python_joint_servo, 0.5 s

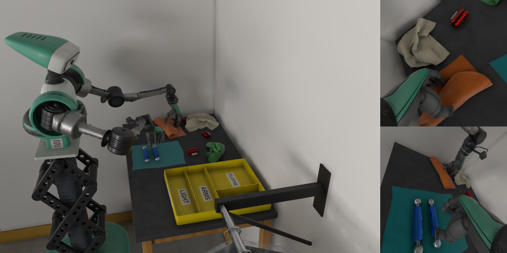R joints 75 29 -96 101 56 -45 28, 435 62 80, -1 0 -100, 57 82 0, 45, tips 15 17 124, 21 77 125, 4 77 125, -12 77 121, -27 80 109. L joints 52 19 -9 43 19 -88 1, 566 348 42, -52 -8 -85, -84 -13 53, 63, tips 15 -8 124, 21 -86 125, 4 -86 125, -13 -85 122, -28 -88 109. Torso joints 344. Base. Camera 329 -1633 1069, 16 87 -47, 98 -19 -3
right.servo_j([1.303, 0.503, -1.668, 1.769, 0.972, -0.792, 0.489])
right.gripper.move(0.045)
right.move_thumb(0.015, 0.017, 0.124)
right.move_index(0.021, 0.077, 0.125)
right.move_middle(0.004, 0.077, 0.125)
right.move_ring(-0.012, 0.077, 0.121)
right.move_little(-0.027, 0.080, 0.109)
left.servo_j([0.915, 0.329, -0.158, 0.755, 0.328, -1.542, 0.022])
left.gripper.move(0.063)
left.move_thumb(0.015, -0.008, 0.124)
left.move_index(0.021, -0.086, 0.125)
left.move_middle(0.004, -0.086, 0.125)
left.move_ring(-0.013, -0.085, 0.122)
left.move_little(-0.028, -0.088, 0.109)
torso.move(0.344)
base.move(0.000, 0.000, 0.000)

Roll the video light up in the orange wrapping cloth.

left.servo_j([0.564, 0.386, -0.074, 1.301, 0.316, -1.449, 0.165])
left.gripper.move(0.062)
left.move_index(0.021, -0.085, 0.125)
left.move_middle(0.004, -0.085, 0.125)
left.move_ring(-0.013, -0.086, 0.122)
left.move_little(-0.027, -0.087, 0.109)
